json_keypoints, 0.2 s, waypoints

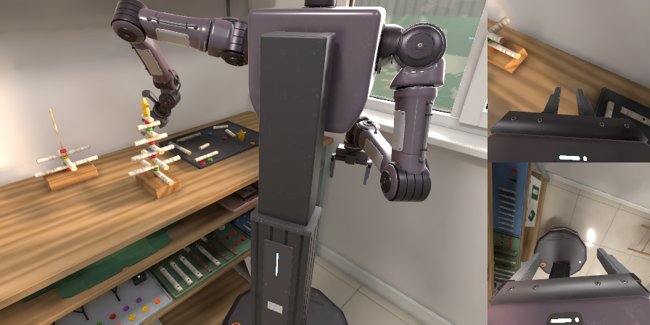R 307 -105 23, 0 0 -100, 0 -100 0, 110. L 157 707 134, -1 67 -74, 100 1 0, 31. Base. Camera -751 -184 611, 80 39 -47, 43 -90 -1
{"right": {"points": [307.6, -104.9, 142.7, 307.3, -40.1, 22.5, 307.3, -170.1, 22.8]}, "left": {"points": [157.7, 626.4, 222.7, 182.0, 707.2, 133.7, 131.5, 706.8, 133.9]}, "base": [0.0, 0.0, 0.000]}

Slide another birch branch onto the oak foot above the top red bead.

{"right": {"points": [307.3, -105.1, 142.7, 307.2, -40.2, 22.7, 307.2, -170.2, 22.8]}, "left": {"points": [192.4, 603.3, 200.8, 227.2, 680.2, 111.8, 177.1, 686.4, 111.9]}, "base": [0.0, -0.1, 0.000]}
